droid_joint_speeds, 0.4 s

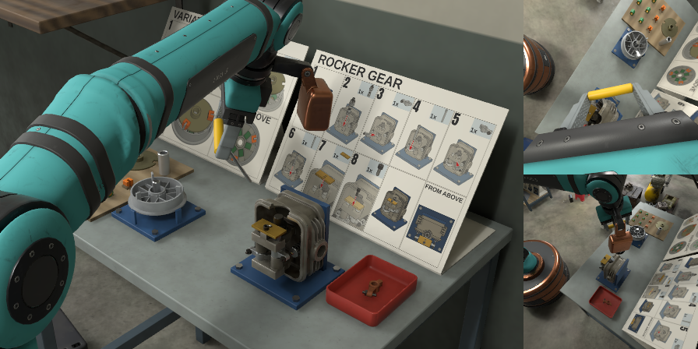R joints -15 10 79 21 86 59, 735 266 259, -2 37 -93, 70 67 26, 75. Camera -2 -428 756, 67 56 -49, 64 -77 0

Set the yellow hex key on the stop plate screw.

[0.38, 0.15, -0.05, 0.51, 0.62, 0.31, 0.41]
